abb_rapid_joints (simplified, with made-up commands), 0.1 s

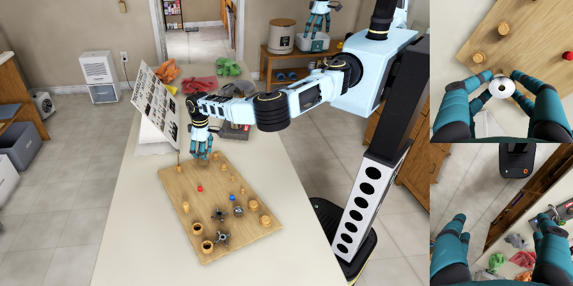R joints -21 133 52 114 -45 92 142, 363 -192 368, 0 0 -100, 0 100 0, 112, tips 19 -66 131, 19 66 131, -19 66 131, -19 -66 131. L joints 85 89 -100 93 89 -75 -60, 400 515 67, 0 0 -100, -43 90 0, 31, tips 19 24 131, 19 -23 131, -19 -23 131, -19 24 131. Torso joints 730. Base. Camera -259 1073 767, 58 -55 -61, -71 -70 -4
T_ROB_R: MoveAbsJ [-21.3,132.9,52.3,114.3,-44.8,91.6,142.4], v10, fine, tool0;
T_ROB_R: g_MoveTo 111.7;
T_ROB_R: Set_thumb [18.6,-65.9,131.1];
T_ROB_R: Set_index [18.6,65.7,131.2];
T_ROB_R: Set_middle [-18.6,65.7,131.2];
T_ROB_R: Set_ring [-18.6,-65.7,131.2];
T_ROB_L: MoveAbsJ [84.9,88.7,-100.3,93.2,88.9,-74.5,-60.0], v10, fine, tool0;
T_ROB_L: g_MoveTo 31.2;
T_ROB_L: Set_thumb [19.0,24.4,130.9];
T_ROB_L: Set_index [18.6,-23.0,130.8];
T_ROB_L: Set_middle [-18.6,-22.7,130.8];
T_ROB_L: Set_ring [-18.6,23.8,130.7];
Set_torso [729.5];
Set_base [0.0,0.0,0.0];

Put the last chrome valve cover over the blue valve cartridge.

T_ROB_R: MoveAbsJ [-21.3,132.8,52.3,114.3,-44.9,91.6,142.4], v10, fine, tool0;
T_ROB_L: MoveAbsJ [88.7,88.9,-95.3,97.7,89.0,-83.4,-55.8], v200, fine, tool0;
T_ROB_L: g_MoveTo 16.3;
T_ROB_L: Set_thumb [18.9,17.8,129.6];
T_ROB_L: Set_index [18.6,-11.8,128.0];
T_ROB_L: Set_middle [-18.6,-12.7,128.0];
T_ROB_L: Set_ring [-18.6,13.2,128.0];
Set_base [0.0,-0.1,0.0];
